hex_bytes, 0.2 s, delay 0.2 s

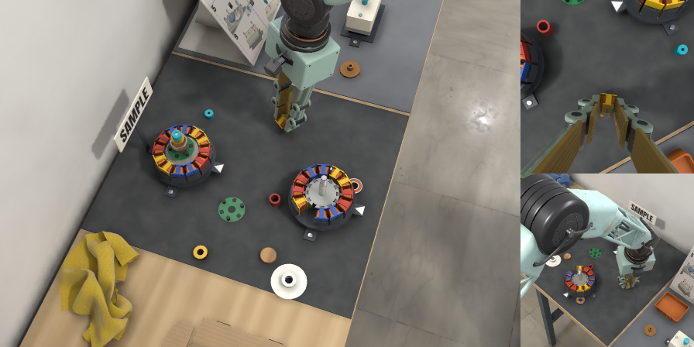R 7 1081 683, -13 99 -8, -57 -1 82, 26. Camera 1131, -4 89 45, 100 5 0

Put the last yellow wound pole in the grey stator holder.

7E98387F67ED97E7FAE99
